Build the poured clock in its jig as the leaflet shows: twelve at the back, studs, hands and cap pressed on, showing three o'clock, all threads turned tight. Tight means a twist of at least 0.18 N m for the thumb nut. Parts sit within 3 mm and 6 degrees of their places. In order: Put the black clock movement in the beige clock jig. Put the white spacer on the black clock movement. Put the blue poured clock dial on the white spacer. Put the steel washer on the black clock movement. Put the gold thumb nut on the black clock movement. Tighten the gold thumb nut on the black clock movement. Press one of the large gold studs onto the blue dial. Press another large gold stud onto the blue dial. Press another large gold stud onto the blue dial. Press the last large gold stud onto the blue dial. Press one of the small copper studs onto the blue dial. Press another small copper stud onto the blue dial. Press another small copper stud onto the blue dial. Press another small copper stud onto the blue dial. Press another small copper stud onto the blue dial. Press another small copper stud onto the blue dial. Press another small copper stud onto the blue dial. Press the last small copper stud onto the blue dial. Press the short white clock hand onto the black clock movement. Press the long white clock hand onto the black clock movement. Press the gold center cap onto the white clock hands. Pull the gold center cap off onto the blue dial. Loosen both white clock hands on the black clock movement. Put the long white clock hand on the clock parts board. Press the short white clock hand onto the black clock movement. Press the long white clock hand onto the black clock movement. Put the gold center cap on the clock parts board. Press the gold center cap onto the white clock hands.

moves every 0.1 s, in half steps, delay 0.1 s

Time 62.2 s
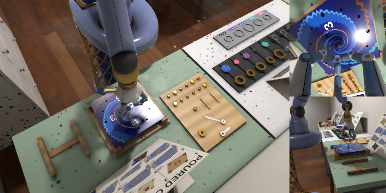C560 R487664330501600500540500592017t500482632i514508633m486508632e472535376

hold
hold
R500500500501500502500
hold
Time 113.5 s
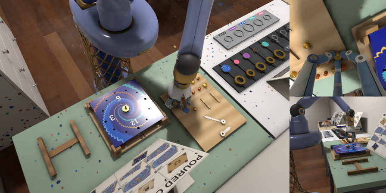C560 R532677340500600500408500539014t500485646i513507646m487508646e537560401

R500496500
R500482500
R494466495
R476452483e486476502
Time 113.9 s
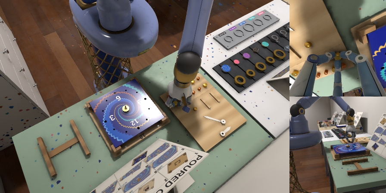C560 R532675340500600500408500539014t500485646i513507646m487508646e536559401

R453446465e479476488
R431456448e472484465
R417474436e470494445
R409488430e468504433
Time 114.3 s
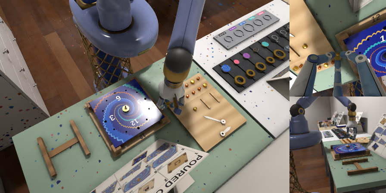C560 R520665331500600500408500539014t500485646i513507646m487508646e532554398

R409498430e467512429
R412502436e466516433
R423502443e467516441
R444504457e476514457
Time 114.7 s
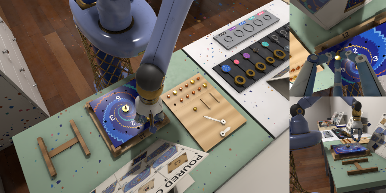C560 R501664317500600501408500539014t500485646i513507646m487508646e524556383

R464506472e485512471
R483504486
hold
hold
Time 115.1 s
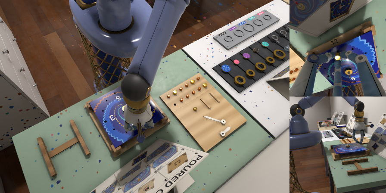C560 R494666312500600501408500539014t500485646i513507646m487508646e520559375

R500498500498500501500
hold
hold
hold
R500506500
